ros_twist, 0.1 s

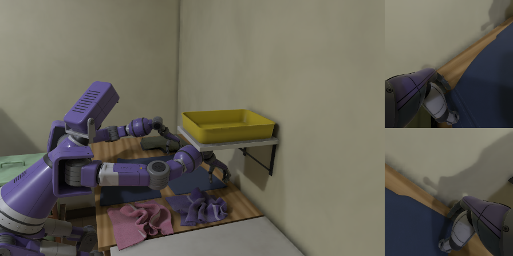R 773 -197 35, 1 0 -100, 99 -13 1, 57, tips 15 11 124, 21 83 125, 4 83 125, -12 83 122. L 718 236 34, 0 0 -100, -99 13 0, 57, tips 15 -11 124, 21 -83 125, 4 -83 125, -12 -83 122. Base. Camera 18 -1293 731, 45 84 -30, 89 -46 4

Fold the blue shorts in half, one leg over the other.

right_twist: {linear: {x: 0.009, y: -0.008, z: -0.036}, angular: {x: 0.03, y: 0.04, z: -0.04}}
right_gripper: {position: 0.057}
right_thumb: {thumb_x: 0.000, thumb_y: 0.000, thumb_z: 0.000}
right_index: {index_x: 0.000, index_y: 0.000, index_z: 0.000}
right_middle: {middle_x: 0.000, middle_y: 0.000, middle_z: 0.000}
right_ring: {ring_x: 0.000, ring_y: 0.000, ring_z: 0.000}
left_twist: {linear: {x: -0.012, y: -0.009, z: -0.037}, angular: {x: 0.00, y: 0.00, z: 0.00}}
left_gripper: {position: 0.057}
left_thumb: {thumb_x: 0.000, thumb_y: 0.000, thumb_z: 0.000}
left_index: {index_x: 0.000, index_y: 0.000, index_z: 0.000}
left_middle: {middle_x: 0.000, middle_y: 0.000, middle_z: 0.000}
left_ring: {ring_x: 0.000, ring_y: 0.000, ring_z: 0.000}
cmd_vel: {linear: {x: 0.000, y: 0.000}, angular: {z: 0.00}}
